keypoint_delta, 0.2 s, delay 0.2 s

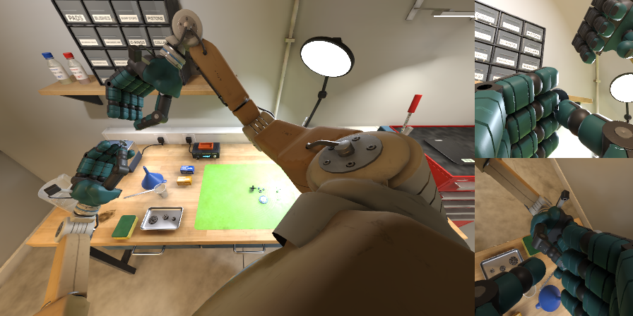R -288 234 399, -62 66 -42, -78 -45 44, 18, tips 0 -24 180, 43 21 183, 14 21 183, -14 21 183, -43 21 183. L -400 368 393, 39 -54 75, 86 -9 -51, 0, tips 0 14 179, 43 -5 183, 14 -5 183, -14 -5 183, -43 -5 183. Camera 731, 0 70 71, 100 0 0

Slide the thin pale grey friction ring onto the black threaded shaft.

R483531495488499504478489529t500493500i500506500m500506500r500506500l500506500 L494509501488512515485505509t500487494i500505498m500507497r500505498l500505498
